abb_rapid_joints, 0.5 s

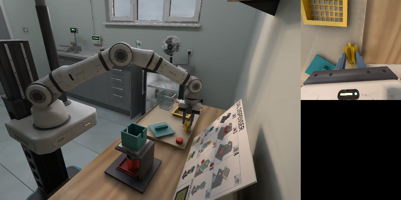R joints -33 58 59 -1 63 -63, 653 386 867, 1 0 -100, 99 12 1, 30. Torso joints 477. Base. Camera 791 -349 1322, -42 81 -42, 88 47 4
MoveAbsJ [-33.2,58.2,59.0,-0.5,62.6,-63.2], vmax, fine, tool0;
g_MoveTo 30.0;
Set_torso [477.2];
Set_base [0.0,0.0,0.0];

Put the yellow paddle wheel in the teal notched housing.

MoveAbsJ [-33.2,58.3,59.1,-0.5,62.4,-63.2], vmax, fine, tool0;
g_MoveTo 0.0;
Set_torso [485.7];
Set_base [0.1,0.0,0.0];
